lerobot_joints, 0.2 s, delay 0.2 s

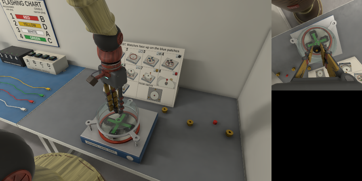R joints -14 -6 39 114 0 32 21, 411 95 945, -1 0 -100, 13 99 0, 28. Torso joints 234. Base. Camera 66 -241 1393, 65 45 -61, 56 -83 -3
{"j1.pos": -13.7, "j2.pos": -5.8, "j3.pos": 39.2, "j4.pos": 114.5, "j5.pos": 0.3, "j6.pos": 32.3, "j7.pos": 21.2, "grip.pos": 21, "t1.pos": 234.0, "forward.pos": 0.0, "left.pos": 0.0, "turn_left.pos": 0.0}

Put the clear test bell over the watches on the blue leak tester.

{"j1.pos": -13.8, "j2.pos": -3.3, "j3.pos": 41.5, "j4.pos": 113.8, "j5.pos": 0.3, "j6.pos": 28.1, "j7.pos": 21.2, "grip.pos": 0, "t1.pos": 234.0, "forward.pos": 0.0, "left.pos": 0.0, "turn_left.pos": 0.0}
